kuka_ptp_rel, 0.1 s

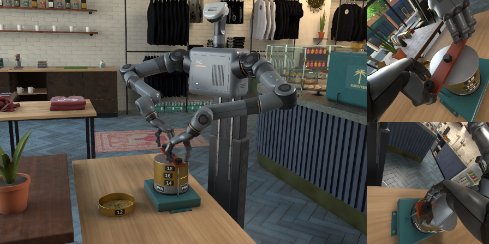R joints 45 65 -69 125 92 -50 -49, 387 -82 227, 0 0 -100, -28 96 0, 46, tips 16 15 123, 26 78 125, 6 78 125, -15 78 121. L joints 41 60 -65 115 64 -41 -3, 506 89 227, -1 0 -100, -45 90 0, 46, tips 17 -15 123, 26 -78 125, 6 -78 125, -15 -78 121. Torso joints 845. Base. Camera 1702 960 746, -79 -56 -23, -58 81 2

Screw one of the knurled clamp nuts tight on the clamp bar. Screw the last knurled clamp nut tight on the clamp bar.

R: PTP_REL {A1 -1.28, A2 1.17, A3 -0.27, A4 1.68, A5 -4.36, A6 2.81, A7 6.14}
R: GRIP(29.5)
R: SET_thumb({thumb_x 0.0, thumb_y 5.7, thumb_z 0.0})
R: SET_index({index_x -0.5, index_y -5.6, index_z 0.0})
R: SET_middle({middle_x 0.0, middle_y -5.6, middle_z 0.0})
R: SET_ring({ring_x 0.5, ring_y -5.6, ring_z 0.0})
L: PTP_REL {A1 1.68, A2 -0.25, A3 -0.41, A4 -1.35, A5 5.67, A6 -0.52, A7 -6.90}
L: GRIP(30.4)
L: SET_thumb({thumb_x 0.0, thumb_y -5.6, thumb_z 0.0})
L: SET_index({index_x -0.5, index_y 5.6, index_z 0.0})
L: SET_middle({middle_x 0.0, middle_y 5.2, middle_z 0.4})
L: SET_ring({ring_x 0.5, ring_y 5.2, ring_z 0.0})
